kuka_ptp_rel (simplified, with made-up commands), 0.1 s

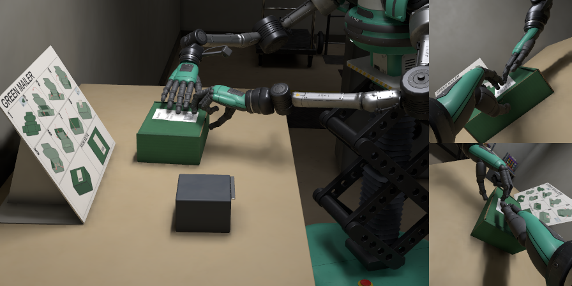R joints 54 20 -41 72 72 -57 -41, 617 -18 833, 11 22 -97, 44 87 25, 25, tips 56 104 74, 27 143 97, 8 143 112, -17 142 100, -40 123 85. L joints 47 51 -61 100 -3 -8 63, 606 105 862, 54 -38 -75, -61 43 -66, 45, tips 15 -14 125, 24 -76 125, 6 -72 125, -10 -40 66, -21 -39 60. Torso joints 230. Base. Camera 1049 1616 1446, -28 -88 -39, -96 29 2

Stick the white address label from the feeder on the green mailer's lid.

R: PTP_REL {A1 -0.42, A2 2.94, A3 -0.28, A4 2.92, A5 1.60, A6 -0.22, A7 0.78}
R: SET_middle({middle_x -1.3, middle_y 4.0, middle_z -3.2})
L: PTP_REL {A1 8.66, A2 2.35, A3 -8.64, A4 -2.00, A5 3.61, A6 4.78, A7 0.80}
L: GRIP(49.3)
L: SET_middle({middle_x 0.0, middle_y -1.7, middle_z -0.3})
